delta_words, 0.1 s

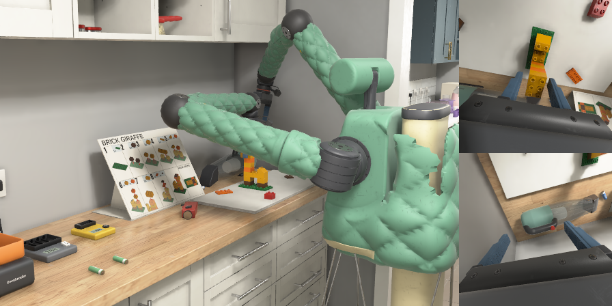R 134 317 2628, -17 98 -6, -52 -14 -84, 110. L 83 425 2332, 0 100 0, -56 0 -83, 50. Camera 576, 0 18 98, 100 0 0

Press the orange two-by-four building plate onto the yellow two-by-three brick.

R right 0 tipaway 0 L up 7 near 1 tipaway 0
